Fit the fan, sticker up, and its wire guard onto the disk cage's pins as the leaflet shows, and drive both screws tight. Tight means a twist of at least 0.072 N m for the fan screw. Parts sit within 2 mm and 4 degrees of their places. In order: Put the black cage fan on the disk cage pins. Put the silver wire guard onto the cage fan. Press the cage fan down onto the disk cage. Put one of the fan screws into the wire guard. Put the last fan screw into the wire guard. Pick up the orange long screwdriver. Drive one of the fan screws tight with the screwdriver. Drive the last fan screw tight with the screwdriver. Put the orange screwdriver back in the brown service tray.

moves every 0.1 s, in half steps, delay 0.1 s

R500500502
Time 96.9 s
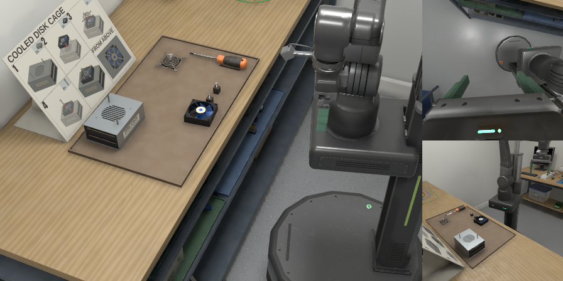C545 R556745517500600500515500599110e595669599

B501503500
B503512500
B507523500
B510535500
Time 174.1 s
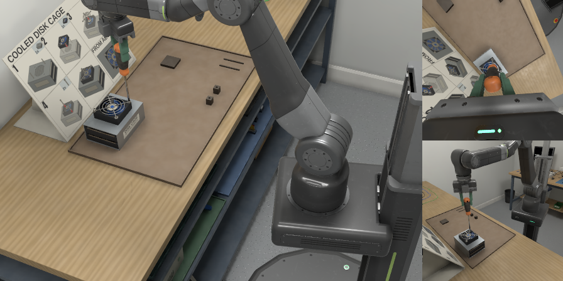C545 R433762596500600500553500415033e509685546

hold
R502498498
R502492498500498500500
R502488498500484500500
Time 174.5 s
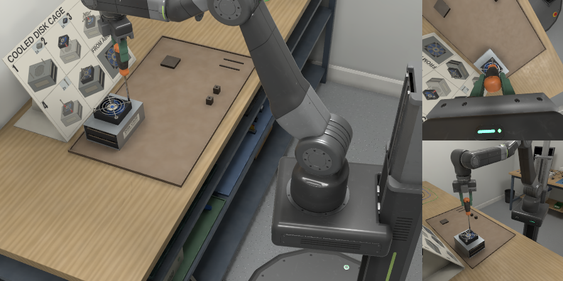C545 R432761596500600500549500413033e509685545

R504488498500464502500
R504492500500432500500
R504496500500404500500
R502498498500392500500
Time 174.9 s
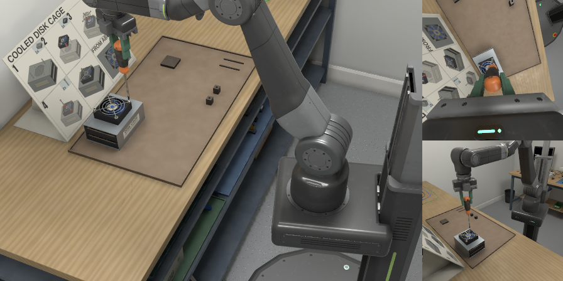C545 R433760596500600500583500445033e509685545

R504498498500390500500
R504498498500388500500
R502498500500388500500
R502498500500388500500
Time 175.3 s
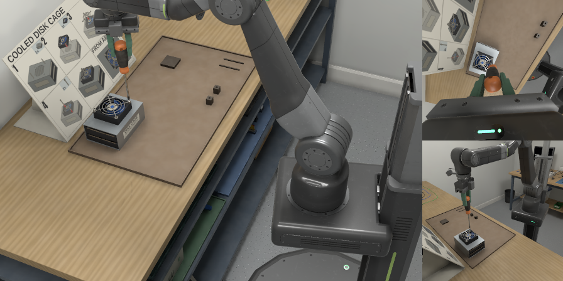C545 R433760596500600500597500523033e509685545

R502498500500388500500
R504498500500388500500
R502498500500388500500
R502498498502388500500
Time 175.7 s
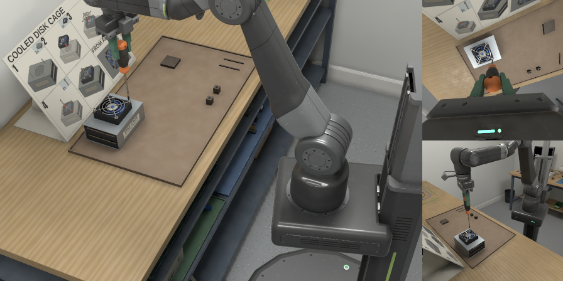C545 R433760596500600500557500582033e509685546

R502498498502388500500
R502498498500388500500
R502498500500392500500
R502500500500418500500
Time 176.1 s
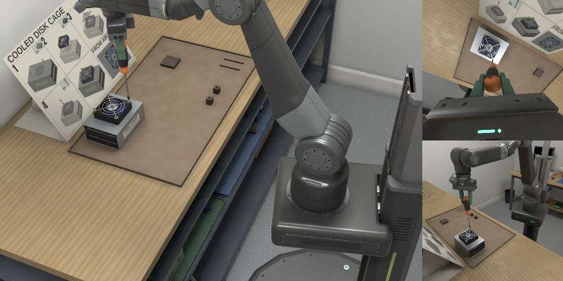C545 R433760596500600500479500598033e509685546

R502500498500448500500
R500504498500474500500
R502506498502494500500
R502510498500516500500
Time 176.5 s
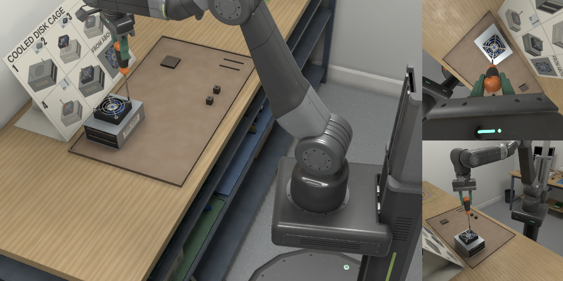C545 R433761596500600500447500585033e509685546

R502508498500538500500
R502506498500570500500
R502506498500600500500
R502506498500614500500
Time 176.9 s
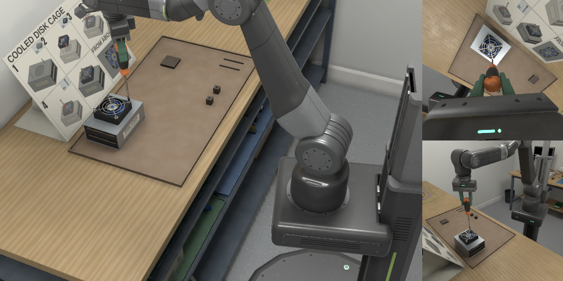C545 R433762596500600501482499598033e509685546

R502506498500618500500
R502506498500618500500
R502506498500618500500
R502506498500618500500
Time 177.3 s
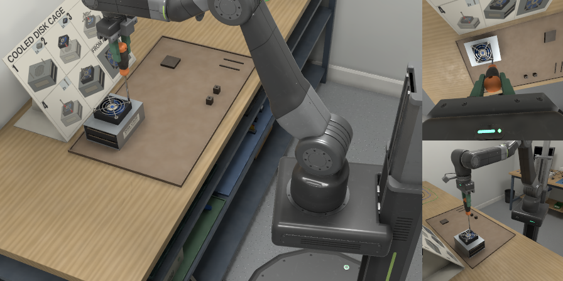C545 R433762596500600501563499578033e509685546

R502506498500618500500
R502506498500618502500
R502506500500616502500
R502506500498604500500
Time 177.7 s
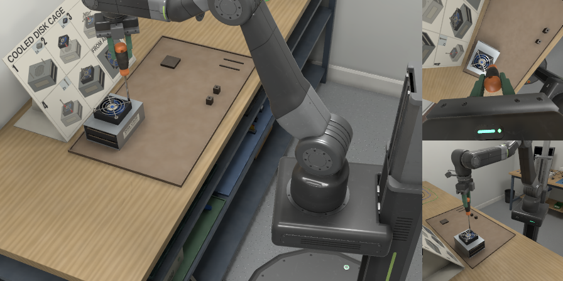C545 R433762596500600501600500503033e509685545

R500506500498590500500
R502506498500572500500
R502506498500560500500
R502506498500554500500
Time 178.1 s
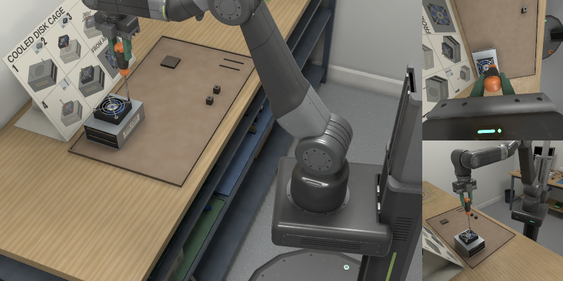C545 R433762596500600500581500442033e509685546

R500506498500554500500
R500506498500554500500
R502506500500554500500
R502506500500554500500
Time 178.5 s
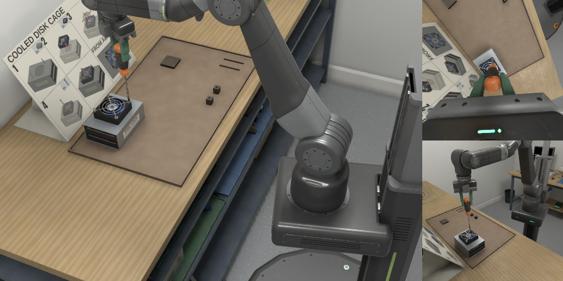C545 R433762596500600500553500415033e509685545

R502506500500554500500
R502506500500554500500
R502506500500550500500
R502506500500532500500
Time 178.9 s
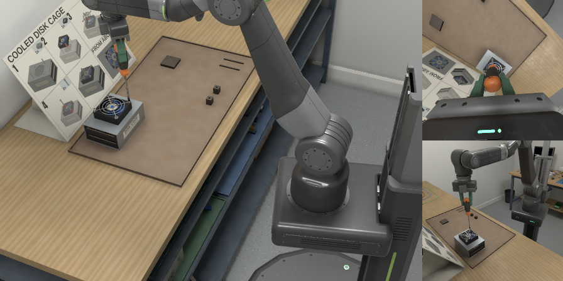C545 R433762596500600500523500403033e509685546

R502506498500514500500
hold
hold
R502498500500498500500
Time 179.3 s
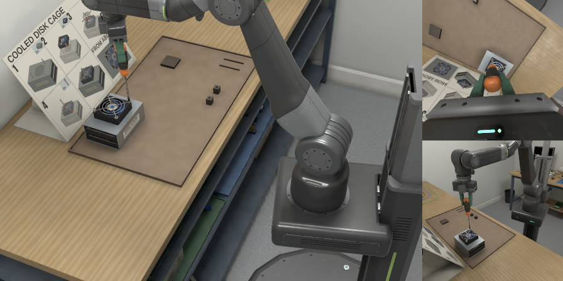C545 R433762596500600501514501401033e509685545

R502492500500490500500
R502490500500480500500
R502490498500468500500
R502490496500446500500
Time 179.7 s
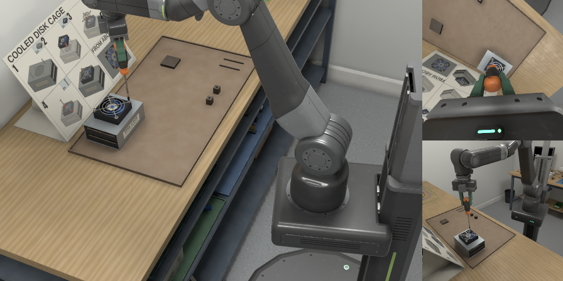C545 R433761596500600500525500403033e509685546

R500488496500426500500
R492484494500408500500
R483482491500396500500
R473484487500392500500
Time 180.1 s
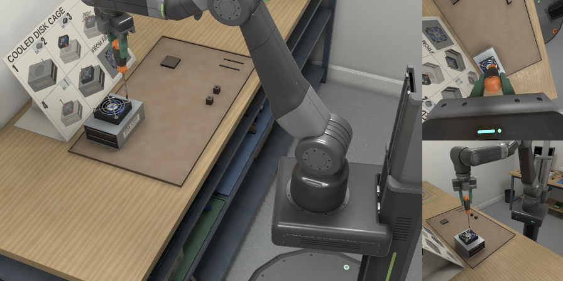C545 R430758595500600500581500441033e508686545

R467486486500390500500
R461488484500390500500
R457490482500390500500
R457494482500392500500
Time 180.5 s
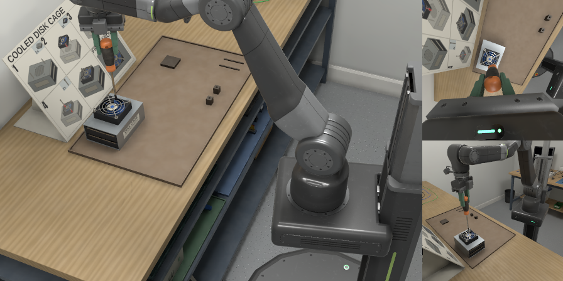C545 R422756592500600500598500518033e502689545

R457496482500392500500
R459498484500390500500
R463500486500390500500
R469502488500390500500
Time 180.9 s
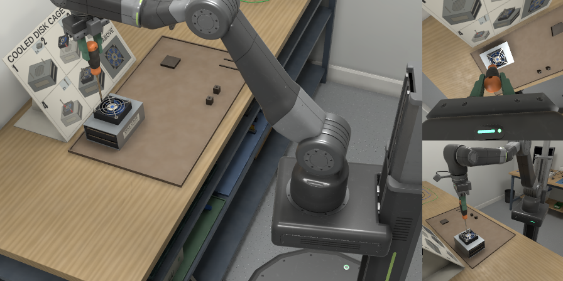C545 R413755589500600500555500584033e495695545

R477504489500390500500
R488506495500390502500
R496508498500392502500
R500506500500392500500
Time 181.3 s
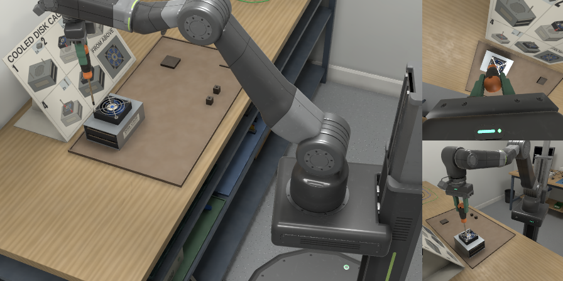C545 R409757588500600500477500597033e492697545

R502504500500394500500
R502502498500406500500
R502500498502422500500
R502500498502446500500
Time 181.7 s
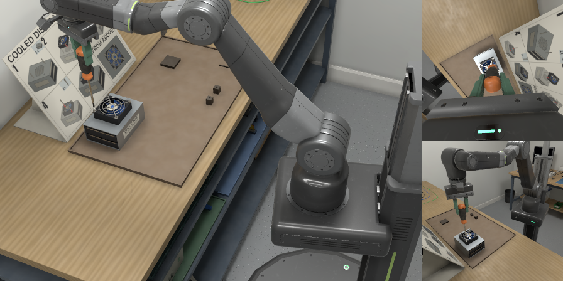C545 R409758588500600500424500565033e492697545

R502500500500468500500
R502498500500484500500
hold
hold
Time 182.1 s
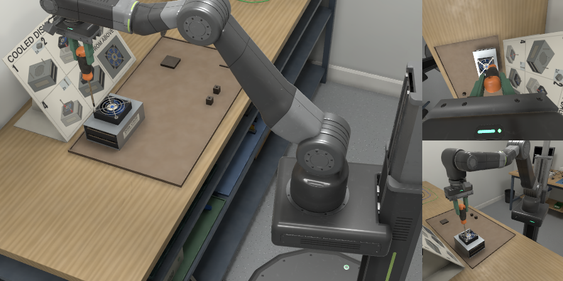C545 R409758588500600500412500547033e491697545

hold
R502504498
R502510498
R502510498
R502508500500502502500
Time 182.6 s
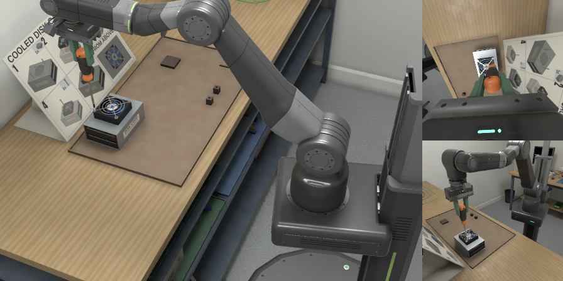C545 R409760588500600500412500548033e491697545

R502506500500516502500
R504506500498536500500
R502506498500568500500
R502504498500596500500
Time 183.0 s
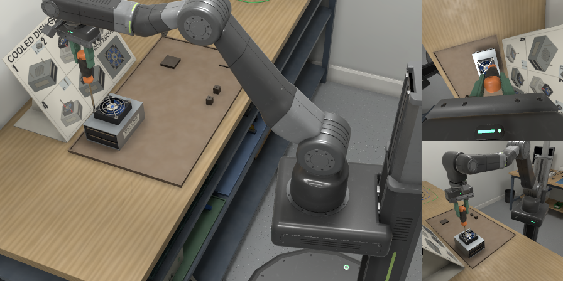C545 R409761588500600500423500563033e492697545

R502504498500610500500
R504504498498612500500
R504504498498612500500
R502504498498614500500
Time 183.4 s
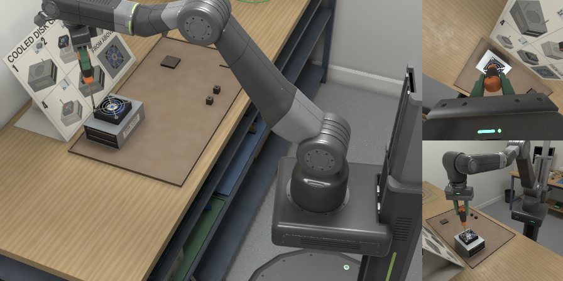C545 R409761588500600500481500598033e492697545

R502504496498614500500
R502504496500614500500
R502504496500612500500
R502504498498612500500
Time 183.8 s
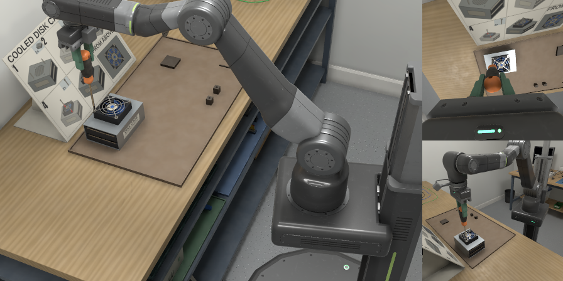C545 R409761587500600501568500574033e492697545

R502504498498614500500
R502504498498614500500
R500504498500612500500
R500504498500612500500
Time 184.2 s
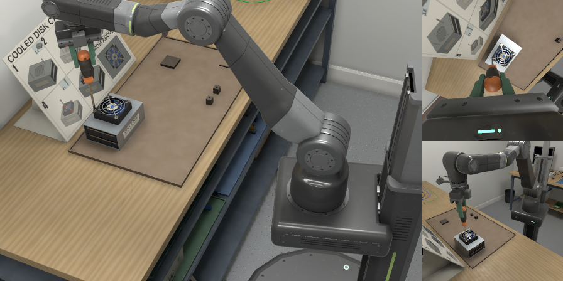C545 R409761587500600500599500510033e492697545

R500504498500614500500
R502504498500610502500
R502504498500584502500
R502504498500552500500
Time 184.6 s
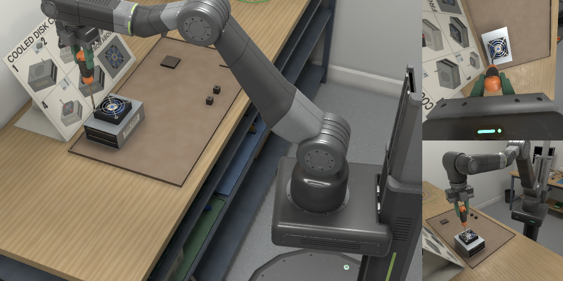C545 R409761587500600500575500434033e491697545

R500504498498526500500
hold
R502504498
hold
